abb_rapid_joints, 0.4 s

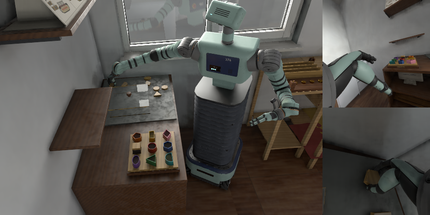R joints -16 60 31 63 52 -76 91, 172 -823 36, 0 -1 -100, -23 -97 1, 39, tips 13 15 104, 22 67 105, 4 66 105. L joints -24 19 24 135 117 -67 -7, 308 247 164, 27 -74 -62, -84 14 -53, 81, tips 13 10 103, 18 -89 104, 3 -90 105. Torso joints 203. Base. Camera 1291 274 1005, -67 -40 -63, -47 88 -6
T_ROB_R: MoveAbsJ [-16.3,60.2,31.5,63.0,52.3,-76.1,91.5], vmax, fine, tool0;
T_ROB_R: g_MoveTo 38.5;
T_ROB_R: Set_thumb [13.0,15.2,104.1];
T_ROB_R: Set_index [21.7,66.5,105.3];
T_ROB_R: Set_middle [3.8,66.0,104.6];
T_ROB_L: MoveAbsJ [-24.3,19.5,24.1,135.5,116.7,-67.0,-7.5], vmax, fine, tool0;
T_ROB_L: g_MoveTo 80.6;
T_ROB_L: Set_thumb [12.8,10.3,103.3];
T_ROB_L: Set_index [17.8,-89.0,104.3];
T_ROB_L: Set_middle [3.4,-89.5,105.2];
Set_torso [202.8];
Set_base [0.0,0.0,0.0];

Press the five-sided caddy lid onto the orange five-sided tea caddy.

T_ROB_R: MoveAbsJ [-25.9,62.1,37.2,82.6,60.3,-85.0,93.8], vmax, fine, tool0;
T_ROB_R: g_MoveTo 23.5;
T_ROB_R: Set_thumb [16.1,51.1,91.2];
T_ROB_R: Set_index [18.5,44.9,100.2];
T_ROB_R: Set_middle [4.4,47.9,99.5];
T_ROB_L: MoveAbsJ [-24.3,19.5,24.1,135.4,116.7,-67.1,-7.5], vmax, fine, tool0;
